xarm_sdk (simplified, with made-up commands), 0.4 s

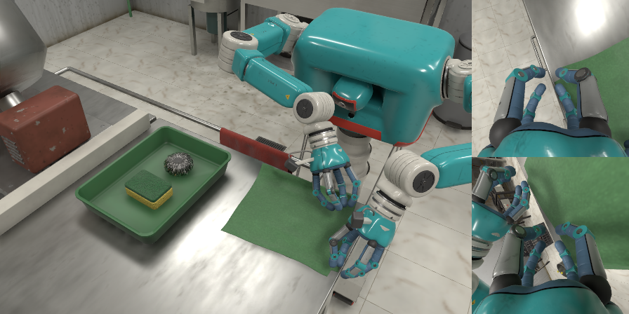R 573 139 46, 42 58 -69, -86 2 -51, 26, tips 0 -19 123, 20 0 123, 0 20 123, -20 0 123. L 704 202 28, 59 -20 -78, 28 -85 44, 26, tips 0 20 123, 20 0 123, 0 -20 123, -20 0 123. Camera 1172 270 672, -63 -42 -65, -55 83 0
right.set_servo_cartesian([572.9, 139.2, 46.4, -143.9, 30.7, -70.6])
right.set_gripper_position(173)
right.move_thumb(0.0, -19.3, 122.8)
right.move_index(19.5, 0.0, 123.1)
right.move_middle(0.0, 19.7, 123.1)
right.move_ring(-20.2, 0.0, 123.1)
left.set_servo_cartesian([704.1, 202.2, 27.7, 150.9, -26.4, 32.3])
left.set_gripper_position(178)
left.move_thumb(0.0, 19.8, 123.1)
left.move_index(19.6, 0.0, 122.9)
left.move_middle(0.0, -20.0, 123.4)
left.move_ring(-19.8, 0.0, 123.2)

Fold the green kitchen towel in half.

right.set_servo_cartesian([577.0, 148.7, 35.9, -143.9, 30.7, -69.7])
right.set_gripper_position(176)
right.move_index(19.7, 0.0, 123.1)
right.move_ring(-20.6, 0.0, 122.6)
left.set_servo_cartesian([703.8, 201.8, 27.5, 150.9, -26.4, 32.3])
left.move_thumb(0.0, 19.4, 122.7)
left.move_index(19.4, 0.0, 123.0)
left.move_middle(0.0, -20.3, 123.5)
left.move_ring(-20.1, 0.0, 123.0)
